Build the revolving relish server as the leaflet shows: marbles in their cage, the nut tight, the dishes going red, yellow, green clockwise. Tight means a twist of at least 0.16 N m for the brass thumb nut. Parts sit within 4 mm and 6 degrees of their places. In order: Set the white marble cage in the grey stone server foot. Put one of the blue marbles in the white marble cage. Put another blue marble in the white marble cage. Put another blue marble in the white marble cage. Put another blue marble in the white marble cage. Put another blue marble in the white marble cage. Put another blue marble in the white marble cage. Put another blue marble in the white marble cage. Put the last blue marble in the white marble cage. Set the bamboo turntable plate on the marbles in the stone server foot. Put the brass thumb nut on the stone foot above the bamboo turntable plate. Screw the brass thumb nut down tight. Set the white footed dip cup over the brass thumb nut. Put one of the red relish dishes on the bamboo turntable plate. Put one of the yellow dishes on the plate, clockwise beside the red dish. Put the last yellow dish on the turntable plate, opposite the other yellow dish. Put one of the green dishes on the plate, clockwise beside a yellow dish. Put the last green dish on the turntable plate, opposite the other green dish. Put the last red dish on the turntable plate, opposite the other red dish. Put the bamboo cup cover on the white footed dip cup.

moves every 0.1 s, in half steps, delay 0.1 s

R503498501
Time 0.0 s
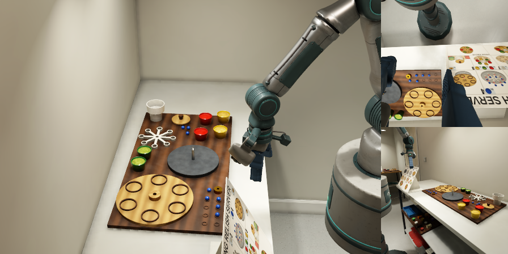C532 R550728543501600500460500408090e616597562

B502496503
B506487510
B512475521
B519463531
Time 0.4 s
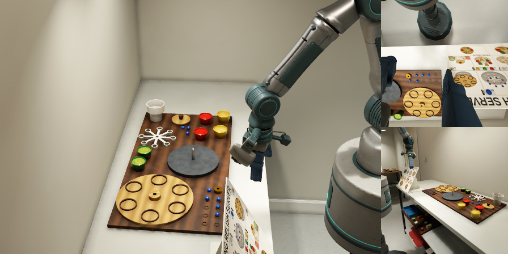C532 R551728544501600500462500407090e615597563

B524454539
B528447544
B530443548
B530442548
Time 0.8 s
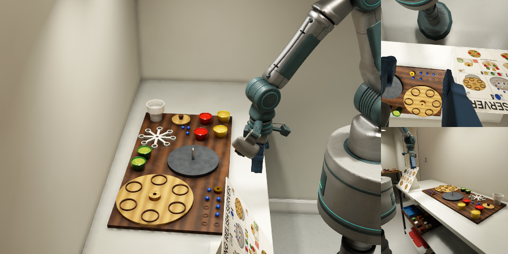C532 R552728555501600500473500404090e614597579

B529445546
B525451541
B521460534
B515471524
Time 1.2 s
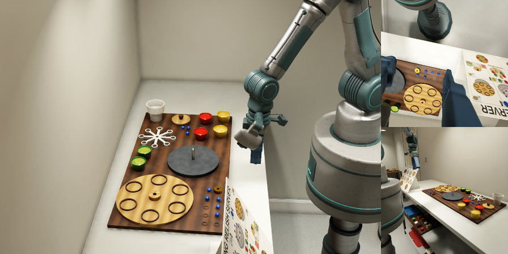C532 R552728566501600500485500401090e611597598

B508483514
hold
hold
hold
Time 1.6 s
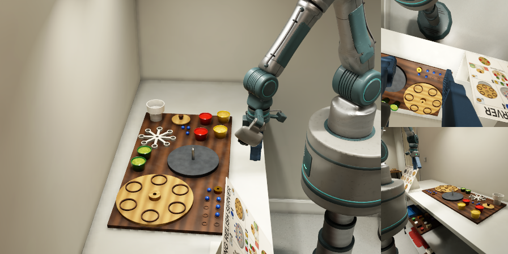C532 R552728569501600500489500401090e609597605

R500498502
hold
hold
hold
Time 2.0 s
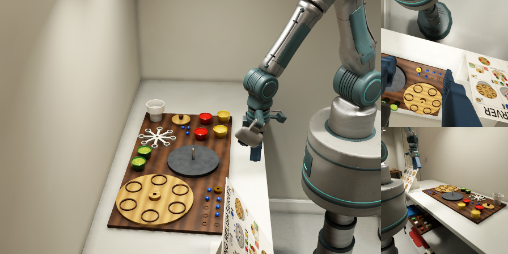C532 R552728568501600500489500401090e609597605

hold
R502502502
R502512502e498516498
R502528502e498532500
R502542504e498544498
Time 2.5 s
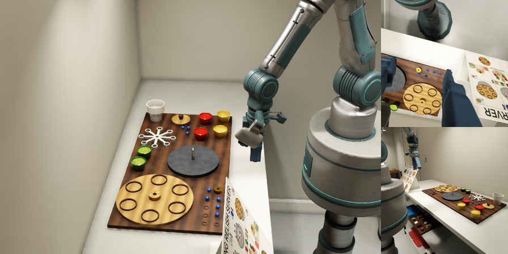C532 R552729568501600500489500401090e609598604

R502552502e491548495
R502548502e494546497
R504544502e496546498
R504538502e500544500
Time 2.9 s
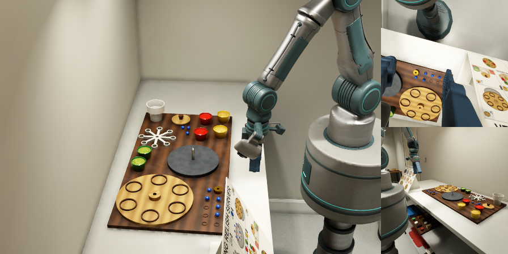C532 R552740568501600500489500401090e608607604

R504540504e498544500
R502538502e498544500
R502540502e498544500
R502538502e500544500
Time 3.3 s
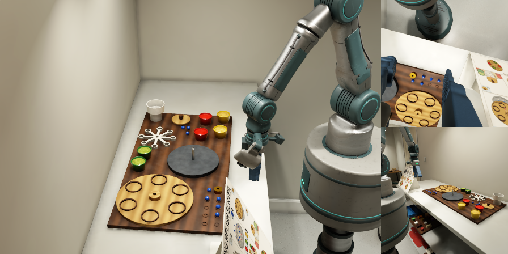C532 R552748568501600500489500401090e608616604

R502528502e504540504
Re504524504
R502500502
hold
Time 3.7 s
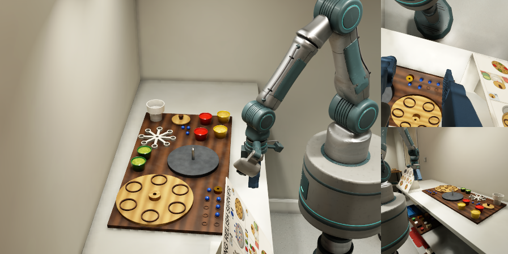C532 R552754568501600500489500401090e609624605

hold
hold
R488502521500502500497
R471508543498504500500
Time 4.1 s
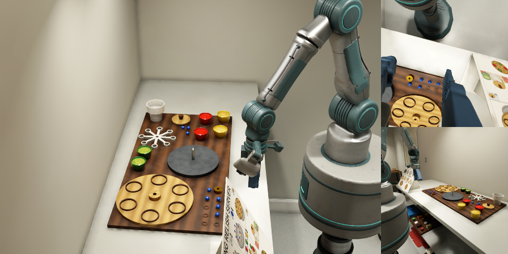C532 R552754568501600500489500401090e609623605

R453514568496506500500
R444516584496508500500
R438518592498510502500
R436518593498510502500
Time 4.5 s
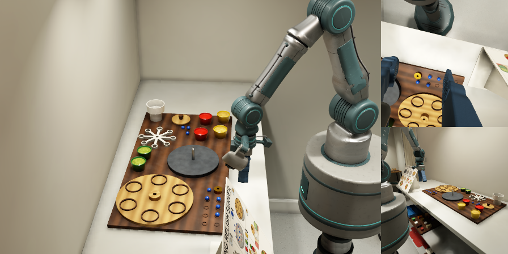C532 R544757580501600498485498401087e604625608

R436520593498510502500
R435518593498510502500
R437520592498510502500
R437520594499510502500
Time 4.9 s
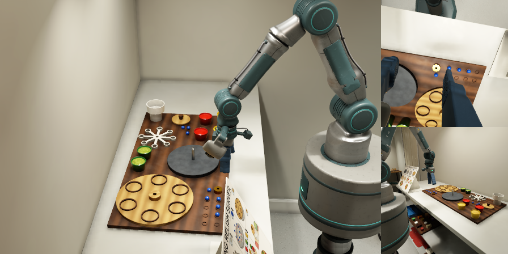C532 R530761599500600495477495403087e594628615

R435520595499510502500
R436518594499510502500
R435518592499508503500
R436518591499508503500
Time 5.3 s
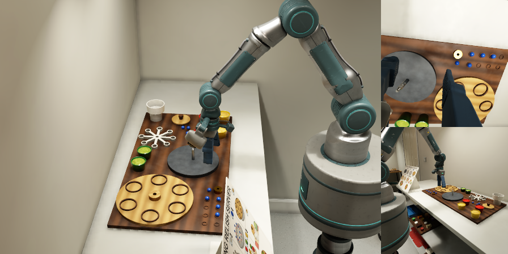C532 R516766618499600493471493405087e584634624

R435520591499510503500
R436520592499510503500
R436520593497510503500
R434520591497510503500
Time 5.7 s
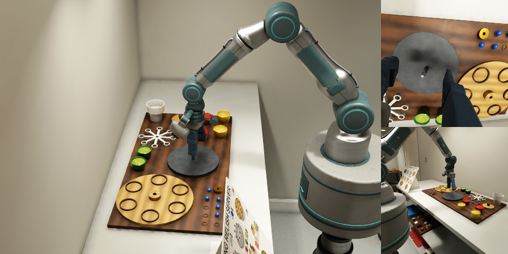C532 R502770636498600491465491407087e574642633

R435520590499510503500
R435518591499510503500
R437518589499510503500
R439518586497510504500
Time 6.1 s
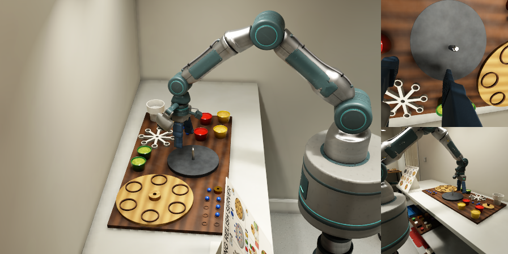C532 R489775655496599489459488410087e565653644

R448516572497508504500
R460510555499506503500
R476504533
R489502516501502502500
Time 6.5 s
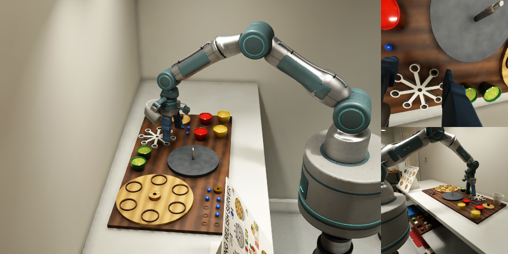C532 R477778671495599487454486413087e559665653

hold
R499498498
R501496497
hold
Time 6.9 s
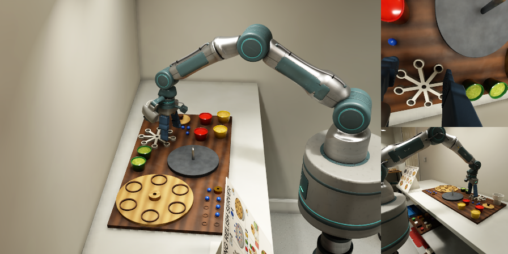C532 R476779673494599487453486413087e558667654

hold
hold
R502496496
R504494495
hold
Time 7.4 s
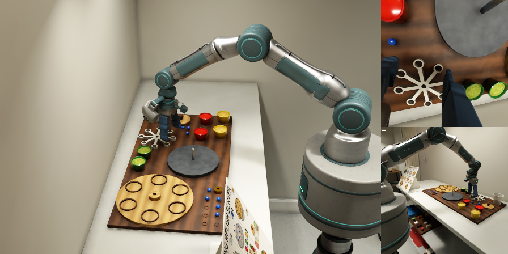C532 R476779673494599487453486413087e558667654

R503496498
hold
hold
R501518497
R498536497
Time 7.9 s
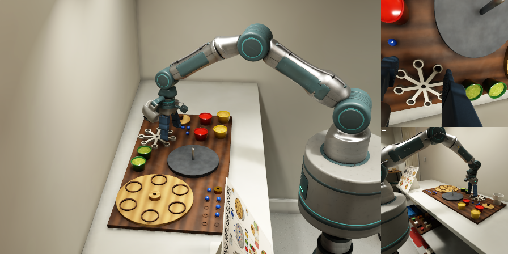C532 R476779673494599487453486413087e558667654

R498546497
R498538497
R502528496
R503518498
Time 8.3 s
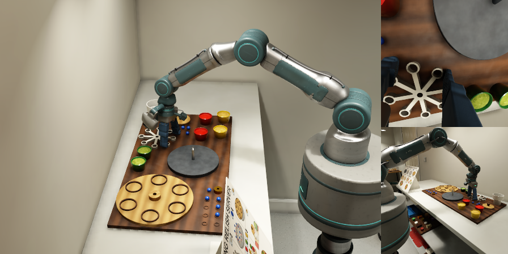C532 R475788672494599487453486413087e555672654

hold
hold
R506504501500500500460
R507504503500500500460
R507504503500500500460
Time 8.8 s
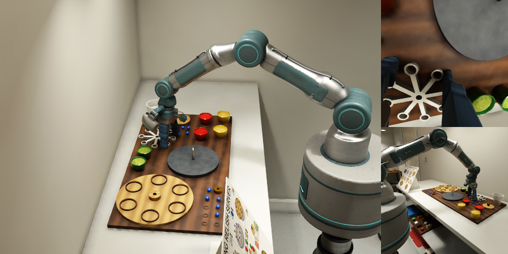C532 R475788672493599487453485413087e555673655

hold
R502506496498498501460
R502506496498500501490
R502506496498500501490
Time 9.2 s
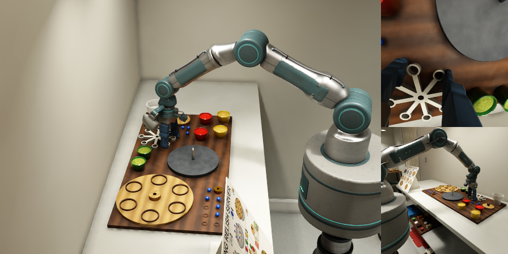C532 R476788673494599488453487413074e555673655

R502506496497500499490
hold
hold
R503484493
R505460492
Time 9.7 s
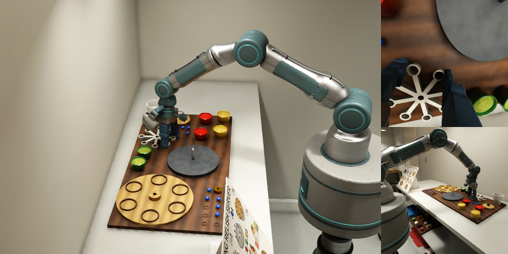C532 R476788673494599488453487413074e555673655

R514430484
R526414474
R539414457
R551428442
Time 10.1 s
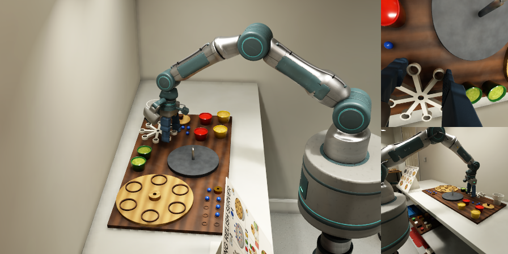C532 R478777670494599487453486413074e560664652

R561446431
R565462426
R568474424502500499500
R569480421
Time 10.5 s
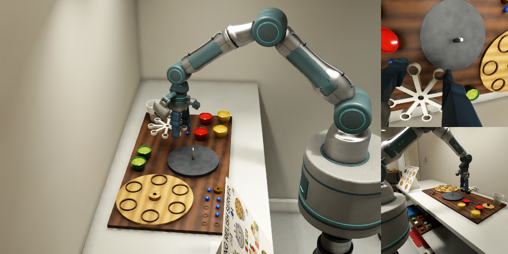C532 R489766657494599487453486413074e569648645

R570484420
R569486422
R567494425
R561502431
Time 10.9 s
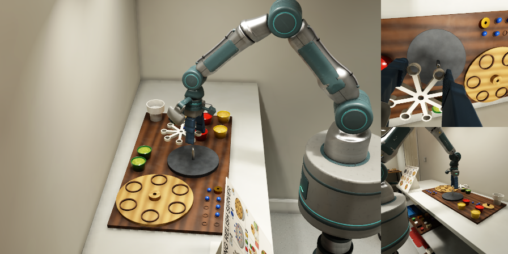C532 R503763642494599488453487413074e579638636

R546516450
R529524470
R511522488
R503510498
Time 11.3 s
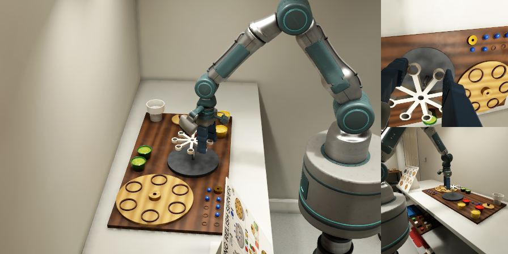C532 R513766631494599488453487413074e583635631

R503502501
hold
hold
hold
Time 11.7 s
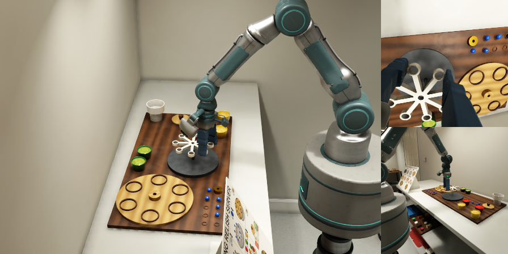C532 R513768630495599488453487413074e582635631

hold
hold
R502498503
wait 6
R502508499500502500500
R502518496500504500500
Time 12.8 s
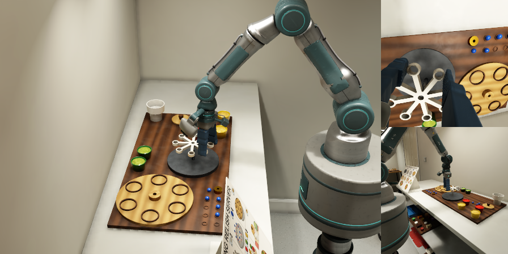C532 R513768631495599488453487413074e582635631

R502522496
R502518499
R503512501
R503508501
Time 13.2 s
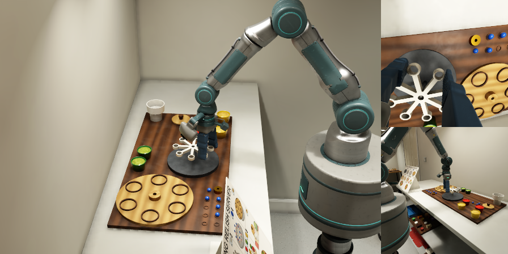C532 R513772630495599488451487414074e580637631

R502506499
R502506499
R502504499
hold
